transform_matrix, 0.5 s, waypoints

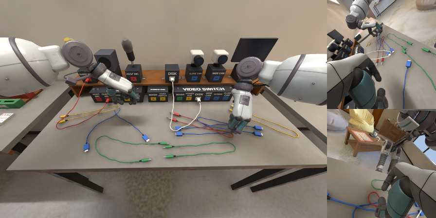R 551 -320 63, -2 1 -100, -93 38 3, 9, tips 24 37 133, 26 80 136, 9 54 93. L 642 180 123, 7 0 -100, -1 100 0, 10, tips 24 -37 133, 26 -80 135, 9 -54 93. Base. Head 0 45. Camera 246 1 483, 71 0 -71, 0 -100 0
right matrix: -0.378 -0.925 -0.025 0.551 -0.926 0.378 0.012 -0.320 -0.001 0.027 -1.000 0.063; gripper: 0.009; thumb: 0.024 0.037 0.133; index: 0.026 0.080 0.136; middle: 0.009 0.054 0.093
left matrix: -0.997 -0.014 0.075 0.642 -0.014 1.000 0.004 0.180 -0.075 0.003 -0.997 0.123; gripper: 0.010; thumb: 0.024 -0.037 0.133; index: 0.026 -0.080 0.135; middle: 0.009 -0.054 0.093
base: 0.000 0.000 0.000
head: 0.000 0.785

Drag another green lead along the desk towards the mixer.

right matrix: -0.292 -0.957 0.001 0.550 -0.957 0.292 0.001 -0.311 -0.001 -0.001 -1.000 0.038; index: 0.026 0.080 0.135
left matrix: -0.992 0.120 0.033 0.635 0.120 0.993 -0.004 0.051 -0.033 0.000 -0.999 0.100; index: 0.026 -0.081 0.135
